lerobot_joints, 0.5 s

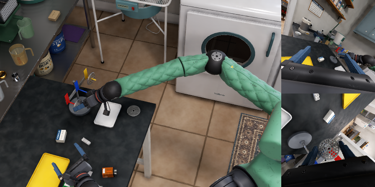R joints 98 -9 -96 68 -108 38 -106, 846 502 161, 45 67 -59, -44 75 50, 69. L joints 6 39 50 128 -120 69 15, 573 691 267, 100 3 -7, 5 -94 33, 110. Torso joints 496. Camera -304 826 1711, 53 -31 -79, -54 -84 -4
{"right_j1.pos": 98.2, "right_j2.pos": -9.1, "right_j3.pos": -95.9, "right_j4.pos": 68.5, "right_j5.pos": -108.5, "right_j6.pos": 37.6, "right_j7.pos": -105.6, "right_grip.pos": 63, "left_j1.pos": 6.2, "left_j2.pos": 38.7, "left_j3.pos": 50.2, "left_j4.pos": 128.0, "left_j5.pos": -120.0, "left_j6.pos": 69.4, "left_j7.pos": 14.6, "left_grip.pos": 100, "t1.pos": 496.0}

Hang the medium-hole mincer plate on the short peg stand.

{"right_j1.pos": 97.8, "right_j2.pos": -10.3, "right_j3.pos": -95.6, "right_j4.pos": 65.7, "right_j5.pos": -107.0, "right_j6.pos": 37.3, "right_j7.pos": -108.1, "right_grip.pos": 53, "left_j1.pos": 6.2, "left_j2.pos": 38.7, "left_j3.pos": 50.2, "left_j4.pos": 128.0, "left_j5.pos": -120.0, "left_j6.pos": 69.4, "left_j7.pos": 14.6, "left_grip.pos": 100, "t1.pos": 496.0}
